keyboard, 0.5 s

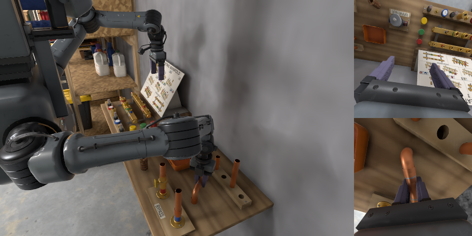R 113 719 671, 0 100 0, 90 0 -43, 21. L -97 403 1113, 0 100 0, -43 0 90, 94. Base. Camera 767, 1 51 86, 100 -2 0

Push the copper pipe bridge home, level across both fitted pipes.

R> a17 r85 s12 q15 x21
